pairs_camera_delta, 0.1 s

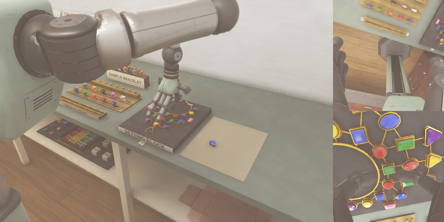R 11 -2 1020, -4 89 46, -63 34 -70, 27, tips 0 -25 130, 23 98 133, 0 20 131, -23 102 129. L -374 -462 936, 1 85 52, 94 16 -29, 126, tips 0 76 145, 23 -74 147, 0 -74 147, -23 -74 147. Base. Camera 589, -1 -85 -53

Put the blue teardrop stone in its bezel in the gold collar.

R: position x=+38 y=+20 z=-30 rotation rx=+0.0 ry=+4.0 rz=+2.0 grip=-3 thumb thumb_x=+0 thumb_y=+2 thumb_z=-1 index index_x=+0 index_y=+5 index_z=-5 middle middle_x=+0 middle_y=+0 middle_z=+0 ring ring_x=+0 ring_y=+0 ring_z=+0 | L: position x=+1 y=+0 z=+0 rotation rx=+0.1 ry=+0.0 rz=+0.0
